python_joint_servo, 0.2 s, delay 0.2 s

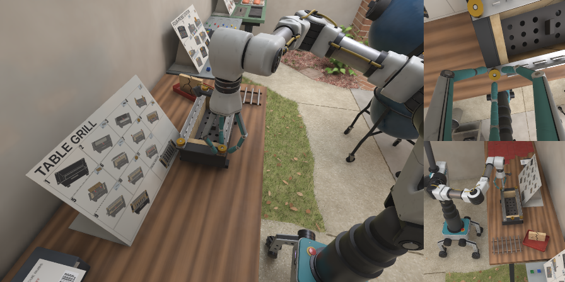R joints 106 23 -87 104 102 -95 -152, 555 8 999, -1 0 -100, -60 -80 0, 37, tips 0 -25 200, 21 13 200, -22 13 200. Torso joints 291. Base. Camera 447 443 1462, 22 -68 -70, -94 -34 3
arm.servo_j([1.855, 0.408, -1.511, 1.817, 1.785, -1.663, -2.647])
arm.gripper.move(0.037)
arm.move_thumb(0.000, -0.025, 0.200)
arm.move_index(0.021, 0.013, 0.200)
arm.move_middle(-0.022, 0.013, 0.200)
torso.move(0.291)
base.move(0.000, 0.000, 0.000)

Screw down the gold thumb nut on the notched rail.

arm.servo_j([1.844, 0.409, -1.512, 1.822, 1.776, -1.659, -2.693])
arm.gripper.move(0.035)
arm.move_thumb(0.000, -0.023, 0.200)
arm.move_index(0.020, 0.012, 0.200)
arm.move_middle(-0.020, 0.012, 0.200)
